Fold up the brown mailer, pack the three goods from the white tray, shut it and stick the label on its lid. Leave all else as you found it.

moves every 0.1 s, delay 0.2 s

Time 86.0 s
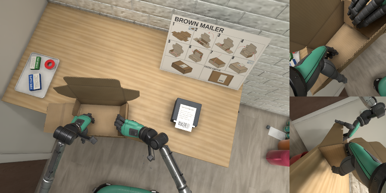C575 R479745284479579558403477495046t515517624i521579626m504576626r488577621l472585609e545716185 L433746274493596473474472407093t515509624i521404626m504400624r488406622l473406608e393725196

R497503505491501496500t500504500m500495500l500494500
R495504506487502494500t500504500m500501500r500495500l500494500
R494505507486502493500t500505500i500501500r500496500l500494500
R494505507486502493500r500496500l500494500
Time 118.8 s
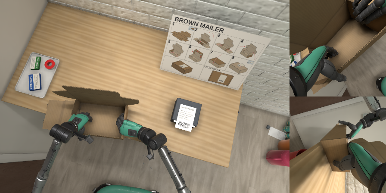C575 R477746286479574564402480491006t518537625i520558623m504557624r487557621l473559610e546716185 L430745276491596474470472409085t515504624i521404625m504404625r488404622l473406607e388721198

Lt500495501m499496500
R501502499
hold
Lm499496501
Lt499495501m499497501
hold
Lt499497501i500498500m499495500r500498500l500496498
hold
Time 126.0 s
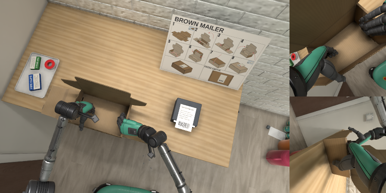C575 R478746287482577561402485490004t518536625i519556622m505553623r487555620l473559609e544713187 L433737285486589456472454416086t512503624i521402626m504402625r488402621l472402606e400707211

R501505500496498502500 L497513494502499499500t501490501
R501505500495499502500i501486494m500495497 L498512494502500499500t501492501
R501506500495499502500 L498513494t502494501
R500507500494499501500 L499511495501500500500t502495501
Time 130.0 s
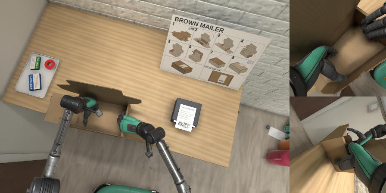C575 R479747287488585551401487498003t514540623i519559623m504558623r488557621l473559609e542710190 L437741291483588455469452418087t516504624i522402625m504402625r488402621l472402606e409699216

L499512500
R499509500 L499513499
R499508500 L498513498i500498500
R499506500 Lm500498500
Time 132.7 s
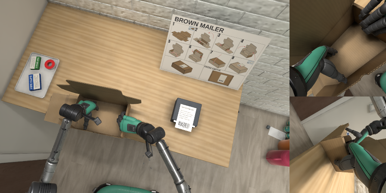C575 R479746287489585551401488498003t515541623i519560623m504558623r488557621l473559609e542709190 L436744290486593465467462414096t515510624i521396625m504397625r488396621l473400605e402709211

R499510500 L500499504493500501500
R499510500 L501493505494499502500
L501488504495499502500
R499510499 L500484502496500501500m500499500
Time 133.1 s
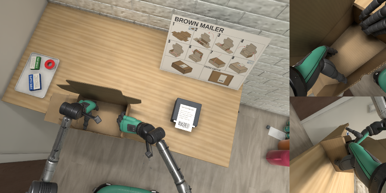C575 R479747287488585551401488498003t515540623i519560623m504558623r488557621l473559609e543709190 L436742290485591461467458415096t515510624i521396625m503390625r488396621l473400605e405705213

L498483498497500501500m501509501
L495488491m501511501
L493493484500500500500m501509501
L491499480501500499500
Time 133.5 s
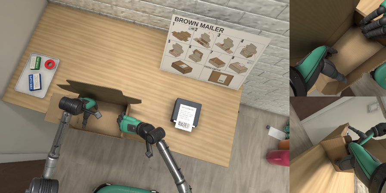C575 R479747287488585551401487498003t515541623i519560623m504558623r488557621l473559609e543709190 L436736289483588456469453417096t515510624i521396625m503390625r488396621l473400605e405702215

L491502480502500499500e476520485
L493508485504500498500
L495513492505500498500
Rt506539477m501491497 L497516497505500497500
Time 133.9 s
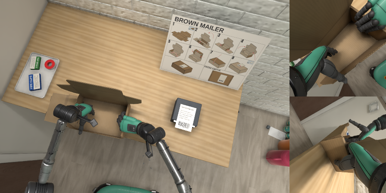C575 R479747287488585551401487498003t515540623i519560623m504558623r488557621l473559609e543709190 L433735281484590460468457416096t515510624i521396625m504396625r488396621l473400605e396710209

L498517499505500498500
L499517501504500498500
L499516502503500499500
L499514502502500499500
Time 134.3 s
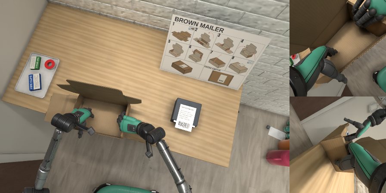C575 R479747287488585551401487498003t514540623i519560623m504558624r488557621l473559609e543709190 L432742279487594467467465413096t515510624i521396625m504396625r488396621l473400605e392716204

L499514502502500499500t499498501
L499512502i500501500r500501500l499498499
L499512502t500488504i500505502m500501501r500506500l499501501
Lt500480505i500508502m500503501
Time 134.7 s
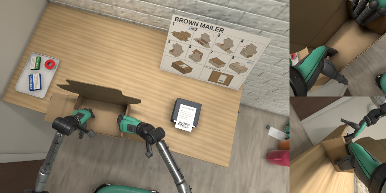C575 R479747287488585551401488498003t514541623i519560623m504558624r488557621l473559609e543709190 L432745280489595471466469411096t515515622i521396625m504398625r488396621l473400605e391718202

Lt500485504i500505502m500501501
Lt500494501i500500501m500499500
Lt500498500i500497499m500498500
L499509500t500497501i500498500m500499501
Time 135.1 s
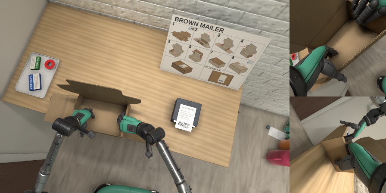C575 R479747287488585551401488498003t514541623i519560623m504558624r488557621l473559609e543709190 L432745280489596473466471411090t515506625i521403627m504400625r488402621l472401605e391718202

L498500497495500502500t500483503i500506501m500502501
Rm501490495 L498490494492500503500t501468502i500514502m500507501
L499483496491500503500t501460500i499518502m500511501
L501479500491500503500t501468497i500511501
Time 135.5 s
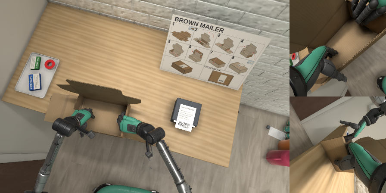C575 R479747287488585551401488498003t514541623i519560623m504558624r488557621l473559609e543709190 L432744279488595470466467412079t515498627i521408628m504401626r488402621l472401605e391717203

L503481504491500503500t501478494i500508499m500512499r500501500l500501501
L505484508492500502500t499524497i501495496m500508499r500514500l501513504
Rt506537477i501481492r500499500 L507489514494500502500t499540497i501488496m500499499r500509500l501507503
R500510499 L504495511t499545497i501480497m500489500r500499500l500498499
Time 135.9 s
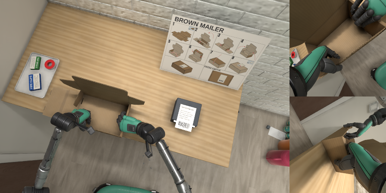C575 R479747287488585551401487498003t515542623i519561623m505558623r488555621l473559609e543709190 L432737279484590459468456416026t516462624i520427629m504415626r488403621l472403606e396710209

Lt500522499i500482499m500487500r500490500l500492497
Rt505537478r500501500 L500501501t500505501l499492497
hold
hold
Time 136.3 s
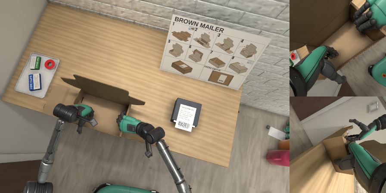C575 R479747287488585551401487498003t515542623i518561623m505558623r488556621l473559609e543709190 L433734282483588456469452418088t515508623i521404625m504404625r488404621l473406607e399707211

R500501501500500500500r500497499
hold
hold
Rm500490495r500499500
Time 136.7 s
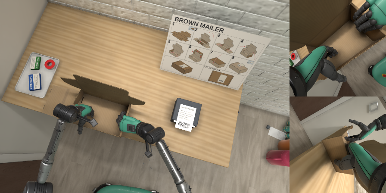C575 R479746287488585551401487498003t516542623i518561623m505558624r488556621l473559609e543709190 L433734282483588456469452418087t515504624i521402625m504403625r488402621l472402606e399707211

hold
R501503500 L502500506
R502507499499500499500i502480492r500501500 L506500520
R502509498498500498500 L508503526
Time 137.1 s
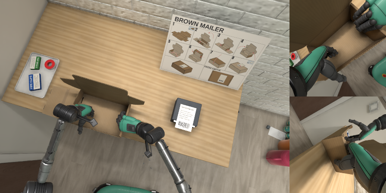C575 R479746287488585551401487498003t516542623i518561623m505558624r488556621l473559609e543709190 L433734282483588456469452418087t515504624i521402625m504403625r488402621l472402606e400706212

L506511519501500500500
R502510498t503536478r500498499 L503517510
L502519504t501494502
Ri499481493r500497499 L502519502t502491502
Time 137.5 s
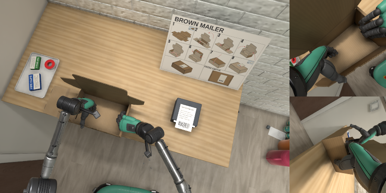C575 R479746287490586551401489499003t516541623i521561624m505558623r488557621l473559609e543709191 L435737290483588456469453418093t513510623i521402625m504403625r488402621l472402606e406700215

R502509498 L502518500t503487503
R503508498t506539476m500492497r500498499 L502516500t504483504
R503506499r501499500 L502516501t504481504
R502505499500497502500 L501513502t503479504
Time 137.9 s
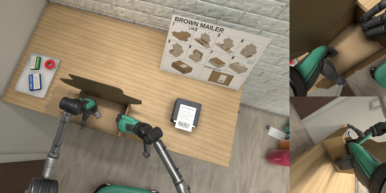C575 R479746287493586550400491501003t515541623i520561624m505558623r487555621l473559609e542708191 L435742290483588456469452418096t514515622i521402625m504403625r488402621l472402606e406702215

R501503499 L501511502t503478504
R501502499 Lt503476504
Lt502475504
Lt502473504
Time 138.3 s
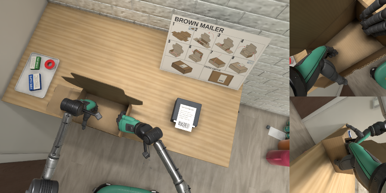C575 R479746287494586550400492502003t516541623i520561624m504558624r488556621l473559609e543708191 L435743290483588456469452418096t515513622i521402625m504403625r488402621l472402606e406702215

R501502499t505539476r499501500 Lt502472504
Lt502471504
L501511502501502500500t503470503
Rt504539476r500499499 L499511503502506499500t503468503
L498511502503508499500t502468503
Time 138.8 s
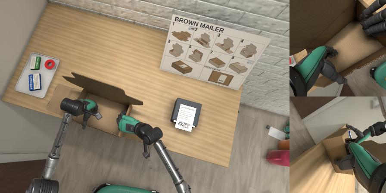C575 R479746287494586550400492502003t516541623i520561624m504557624r487556621l473559609e543708191 L435743290483588456468452418094t515511623i521402625m504403625r488402621l472402606e406702215

L497512500503507499500t501469503
Rr501497499 L497513498503503499500t498470502
L497514495502498499500t497470502
L498514492502496499500
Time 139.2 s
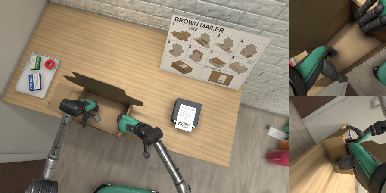C575 R480746287495587550400492503003t516541623i520561624m504557624r487555620l473559609e543708191 L435742289480589460460455420089t519506624i521402625m504403625r488402621l472402606e404704214

Rr500501501 L499509492502495499500t498477501
L500509491501494499500t499483501
L500509490500494500500t500490501
L500508489499494500500t501497501i500502501
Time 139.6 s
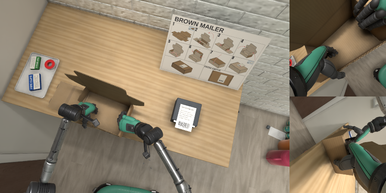C575 R480746287495587550400493503003t517540624i520560624m504556623r488554621l473559609e543708191 L435744286483591462464459416072t514488626i521401625m504403625r488402621l472402606e399710210

R498504499 L500508490499494501500t502502501
R498506499t503539476r500501500 L500508491498496501500t502505500i501503501
R498509499 L500508494498498501500t502507500i501503501
R499510500 L500508496497499501500t502508499i502503500
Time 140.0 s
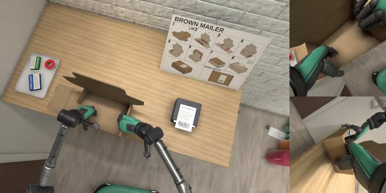C575 R480746287494586550400492502003t516540624i520560624m504557624r488555621l473559609e543708191 L435744283488592464471462412072t514488627i520401625m504403625r488402621l472402606e397714207

R499510500r500498499 Lt502509499
Lt501508499
Lt500507499m500499500
Li502501501m500498500
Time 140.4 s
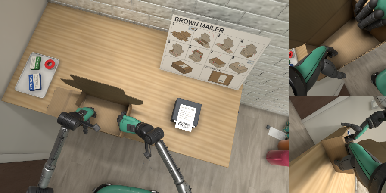C575 R480747287492586550400490501003t515541623i520560624m504558624r488556621l473559609e543708191 L435744282489592463472462412080t516498626i520403625m504403625r488402621l472402606e397715206

L500504499497502501500t499503499i503500501
L501496499496504501500
L502489500495505501500m500498500
Rt504538477m500491496r500497499 L502483502495505501500i501499500
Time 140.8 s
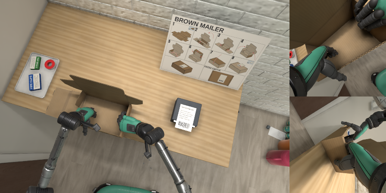C575 R480747287492586550401490501003t515541623i520560624m504558624r488556621l473559609e543709191 L435744281487592463471461413086t515504625i521404626m504402625r488402621l472402606e397714207

L502482502496505501500i499499499m500501500
L501482503497504501500i498499499m500501500
L500485505497503501500
L499489508498502501500
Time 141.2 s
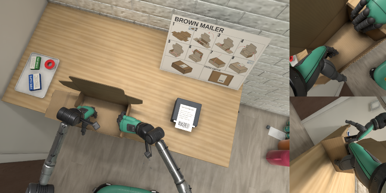C575 R479747287490586550401489500003t515541623i520561624m504558624r487556621l473559609e543709191 L436737281483589459466455417087t515505624i522403626m504402625r488402621l472402606e400709211

L499494511
L499497514
L500499513
L500500508
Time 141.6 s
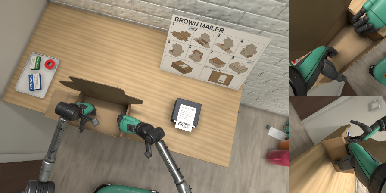C575 R479747287490586550401489500003t515541623i520561624m504558624r487556621l473559609e543709191 L435733285481588457465453419088t515505624i521402625m504402625r488402621l472402606e403703214

hold
hold
hold
hold
Rm501490495r501498499 L494503492502499499500
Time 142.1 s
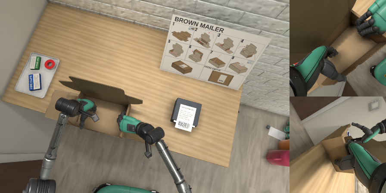C575 R479747287490586550401489500003t515541623i520561624m504558624r487556621l473559609e543709191 L435732287481588457465453419088t515505624i521402625m504402625r488402621l472402606e404701215

L489504483504498498500
L486506480505498498500
Rt504537478r500496499 L489508484505498498500
L493512490505499498500
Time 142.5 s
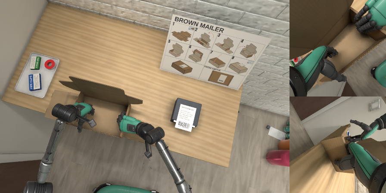C575 R479747287490586550401489500003t515541623i520561624m504558624r488557621l473559609e543709191 L432733282484591462466459416088t515505624i521402625m504402625r488402621l472402606e396709209

L496516496505500498500
Rr500499499 L498517499504500498500
L499517501503500498500
L500516502502500499500
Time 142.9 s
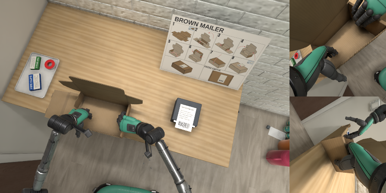C575 R479747287490586550401489500003t515541623i520561624m504558624r488556621l473559609e543709191 L430739279487594469465466413088t515505624i521402625m504402625r488402621l472402606e391716203

Rr501496499 L500515503
L500513503501500500500
L500512502
R500509500501499500500
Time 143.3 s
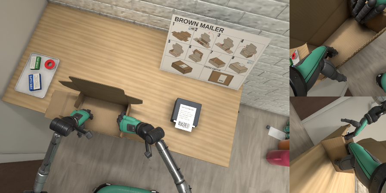C575 R479747287490586550401489500003t515541623i520560624m504558624r488557621l473559609e543709191 L430745280488595471465469412087t515505624i521403625m504404625r488402621l472402606e390718201

R501510500502498501500r500498499 L499507501
R501510499503498502500 Lm500497500
R501511499505498502500 Li500498500
R501511499506497503500 Li500497500m500496500
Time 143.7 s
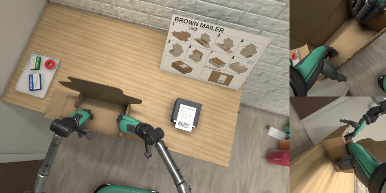C575 R479747287490585552401488500003t515541623i520560624m504558624r488557621l473559609e543709190 L430746280489596473464471411085t515505624i521404625m504404625r488402621l472402606e390719201

R502512499507496503500t506539476m501491496r500496498 Lm500495500
R502513499508495503500 Li499495500
R503513498509495503500 Li499494499
R503514498509494503500 Li499493499
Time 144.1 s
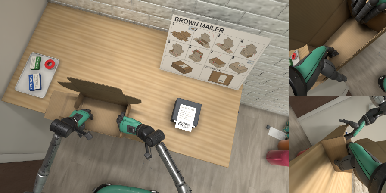C575 R479746287488582557401486499003t516540623i520560624m505558624r487557621l473559609e544711188 L430745280489596473464471411085t515505624i521406626m504403625r488402621l472402606e390719201

R503515498509494503500 Li499492498m499495500
R503515497508494503500 Li499491498
R504516497507494503500 Li499490497
Li499489497
